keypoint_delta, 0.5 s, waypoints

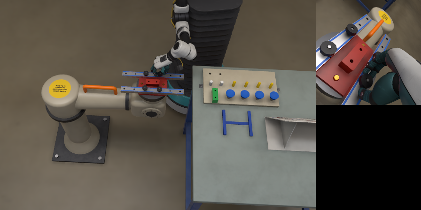R 52 1614 1070, 0 100 0, -99 0 -11, 28, tips 16 26 124, 23 70 126, 6 69 125, -10 42 56, -22 42 51. Base. Camera 2524, 2 88 47, 100 -2 0

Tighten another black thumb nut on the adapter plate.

R498499503474501540527500455t500497500i501501500m500502500r500498506l500500504 B500500500
